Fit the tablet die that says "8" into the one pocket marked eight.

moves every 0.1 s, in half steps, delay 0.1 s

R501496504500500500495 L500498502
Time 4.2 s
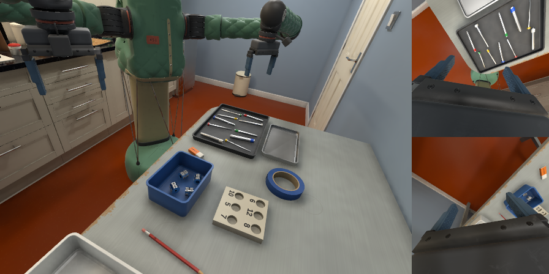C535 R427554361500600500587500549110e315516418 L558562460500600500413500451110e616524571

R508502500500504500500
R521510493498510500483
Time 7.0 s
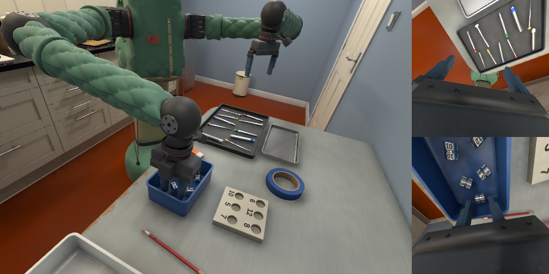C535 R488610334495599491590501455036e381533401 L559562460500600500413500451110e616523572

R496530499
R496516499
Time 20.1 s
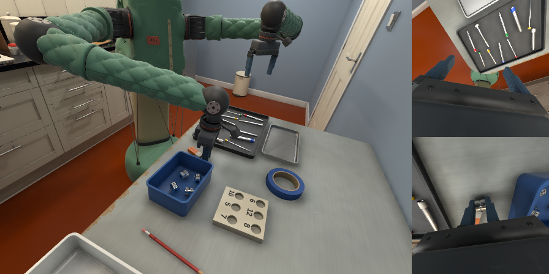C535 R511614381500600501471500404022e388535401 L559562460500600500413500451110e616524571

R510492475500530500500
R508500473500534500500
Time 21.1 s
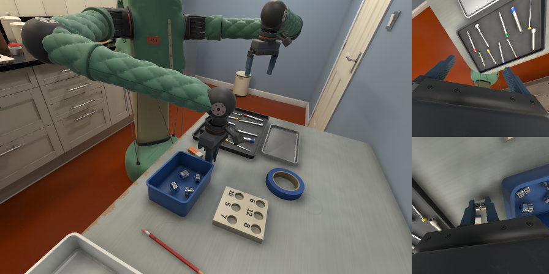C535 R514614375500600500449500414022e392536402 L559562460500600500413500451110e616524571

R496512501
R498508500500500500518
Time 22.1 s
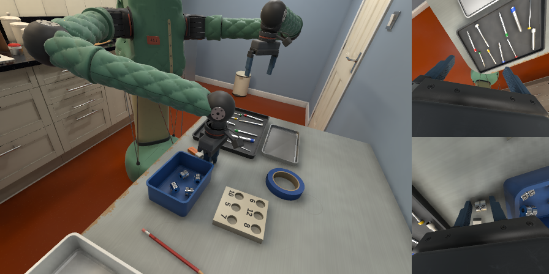C535 R514616375498600500452499412040e393537402 L559562460500600500413500451110e616524571

R499460504495448520500
R498474507496442524500
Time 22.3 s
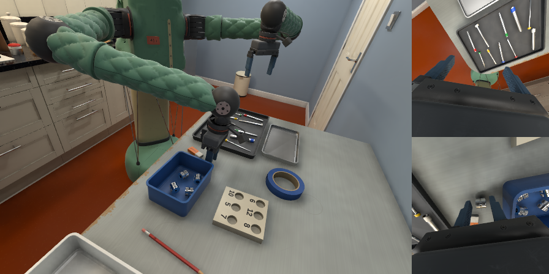C535 R514612375491600497470494405040e396533402 L559562460500600500413500451110e616524571

R500484508494440524500e558480510
R500492508494440524500
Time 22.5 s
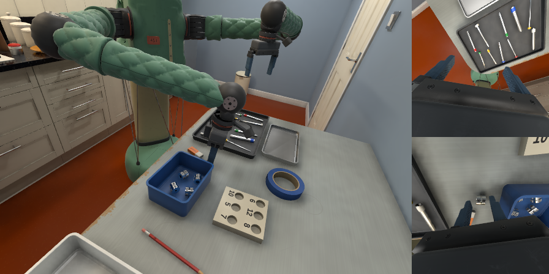C535 R514611376484598492492491401040e400530403 L559562460500600500413500451110e616524571

R500496508494440524500
R500500508494440524500
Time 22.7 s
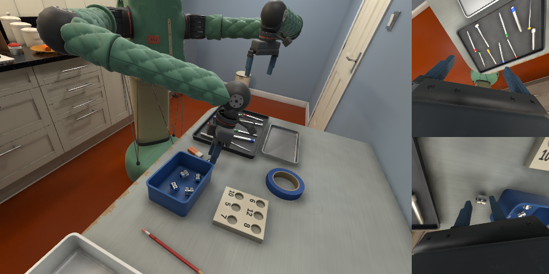C535 R514611377478596486514489402040e404528404 L559562460500600500413500451110e616523571

R500498510494440524500
R500498510494442524500
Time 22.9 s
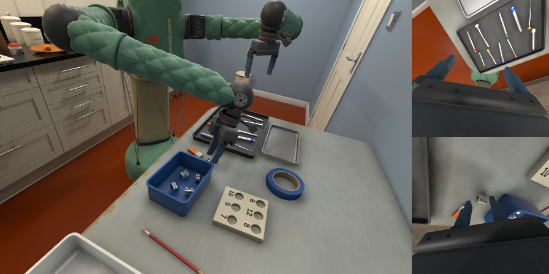C535 R515611378473594478536489407040e407526405 L559562460500600500413500451110e616523571

R500498510494440524500
R500500510494440524500
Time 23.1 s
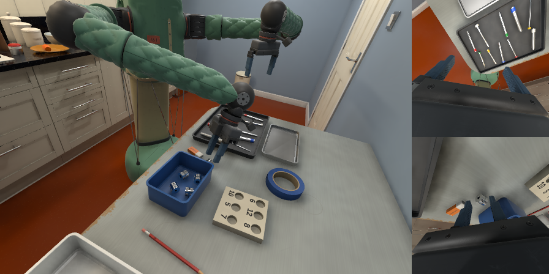C535 R515611379471591470557491418040e410523406 L559562460500600500413500451110e616523571

R500500508493442522500
R500498508495446520500
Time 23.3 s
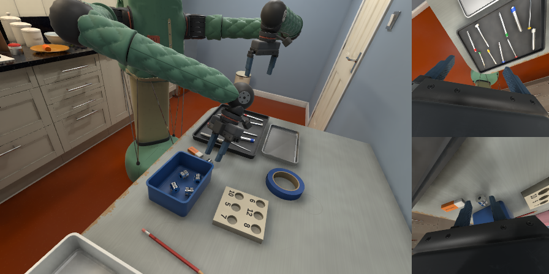C535 R515611379470587462573495432040e411521406 L559562460500600500413500451110e616523571

R499496506496460516500
R497498505496476509500
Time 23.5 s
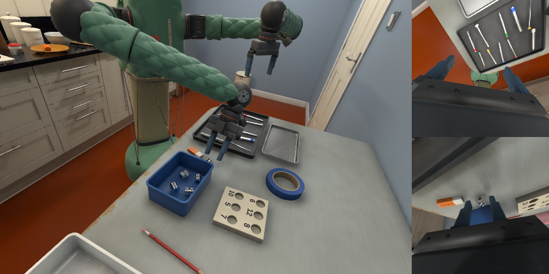C535 R516611380472585455583499444040e412519407 L559562460500600500413500451110e616523571

R499498502499490504500
R498498500
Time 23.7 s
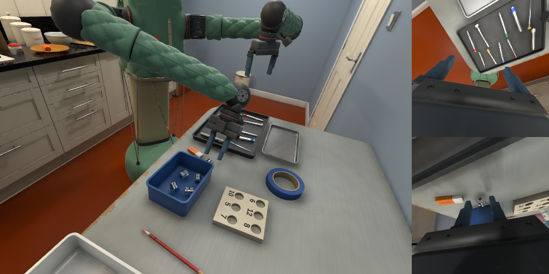C535 R516611380472584453586500449040e412519407 L559562460500600500413500451110e616523571

hold
hold
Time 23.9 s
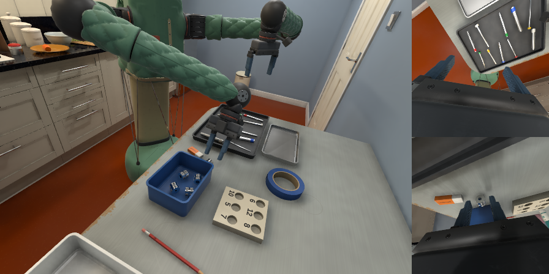C535 R516611380472584454586500448040e412519407 L559562460500600500413500451110e616523571

R493508496
R489518488498498500500e511516501
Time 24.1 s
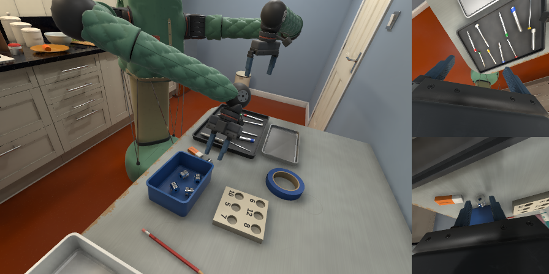C535 R516612380472584454586500448040e412519407 L559562460500600500413500451110e616523571

R486522487
R492514492500500500500
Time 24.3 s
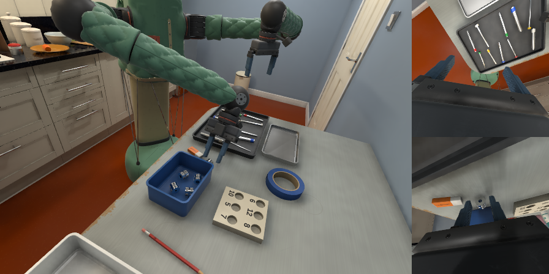C535 R514615378472584453586500449040e412520407 L559562460500600500413500451110e616524571

R495506495
hold
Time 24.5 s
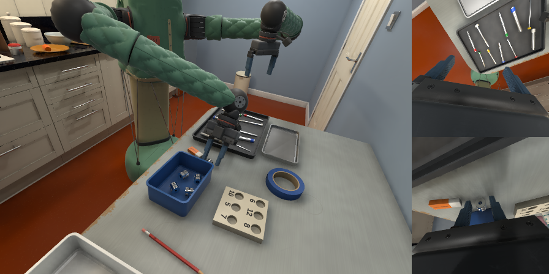C535 R514616377472584453586500449040e412520406 L559562460500600500413500451110e616523571

hold
R497496503500500500460
hold
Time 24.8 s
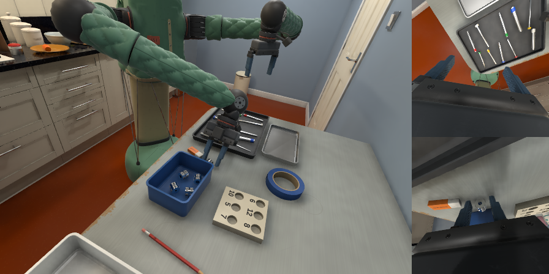C535 R514616377472584453586500449040e412520406 L559562460500600500413500451110e616523571

hold
R498498500
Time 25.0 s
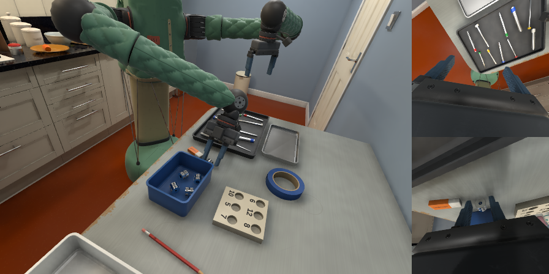C535 R514616378472584453586500449023e412520406 L559562460500600500413500451110e616523571

hold
hold
R498480500503504495500
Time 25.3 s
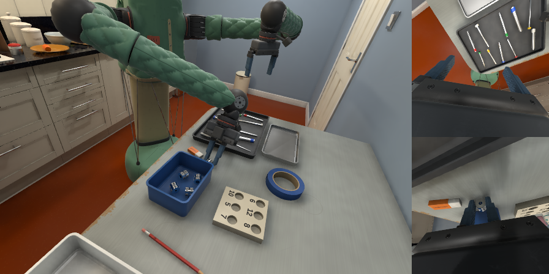C535 R514616378472584453586500449023e412520406 L559562460500600500413500451110e616523571

R498458500508510492500
R498432500514516488500
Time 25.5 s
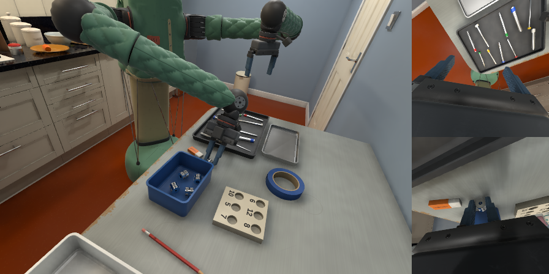C535 R514614377472585455585500447023e410519406 L559562460500600500413500451110e616524571

R500422498519520485500
R508424482523526478500
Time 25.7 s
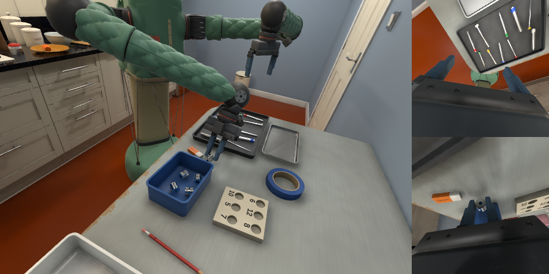C535 R514607378474588461581499442023e407517406 L559562460500600500413500451110e616523571

R518432465528534471500
R524456449529538466500
